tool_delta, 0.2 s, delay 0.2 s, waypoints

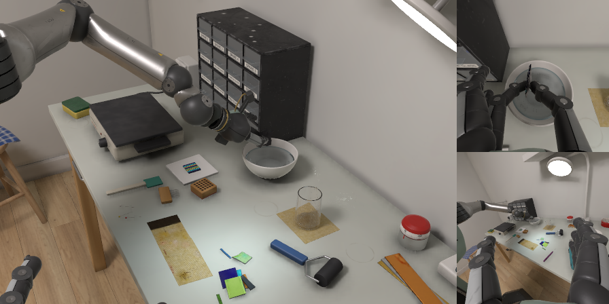R -139 385 329, 36 7 93, 91 19 -37, 126, tips 0 -75 145, 23 74 147, 0 74 147, -23 74 147. L 87 658 1095, 70 59 41, 45 8 -89, 0, tips 0 3 145, 23 -78 145, 0 -13 148, -23 -78 145. Camera 768, 0 54 84, 100 0 0

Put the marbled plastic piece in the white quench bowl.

R500499499500500500500 L475502527499500499501t500490495m500517493r500500500
